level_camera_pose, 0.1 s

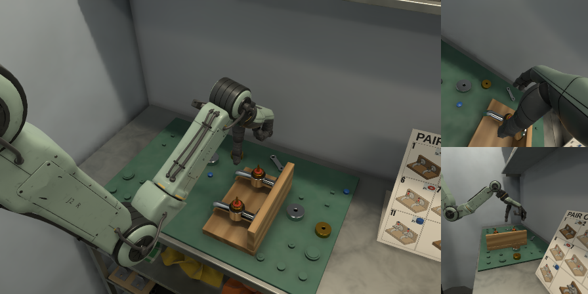R 57 672 762, 0 100 0, 54 0 84, 106, tips 20 -8 148, 30 116 151, 8 118 150, -13 49 79. Base. Camera 841, -2 66 75, 100 3 0
R514668441500600500554500584106t500500500i500500500m500500500r500500500 B500500500

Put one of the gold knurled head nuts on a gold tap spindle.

R513670446500600500553500585088t499510500i501492499m500489500
